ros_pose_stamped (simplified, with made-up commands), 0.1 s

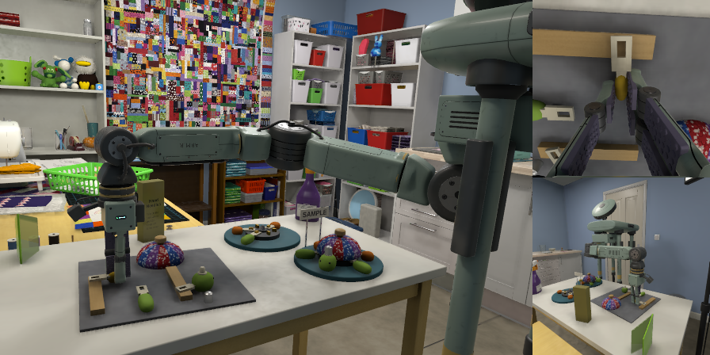R 539 573 30, 0 0 -100, 100 -6 0, 12. Base. Camera -240 722 365, 84 -51 -18, -51 -86 5
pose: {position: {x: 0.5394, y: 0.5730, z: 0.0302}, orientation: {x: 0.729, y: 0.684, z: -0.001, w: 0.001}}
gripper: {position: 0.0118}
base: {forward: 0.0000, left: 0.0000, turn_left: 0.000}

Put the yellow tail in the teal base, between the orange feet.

pose: {position: {x: 0.5455, y: 0.5613, z: 0.0732}, orientation: {x: 0.714, y: 0.700, z: 0.000, w: 0.001}}
gripper: {position: 0.0093}
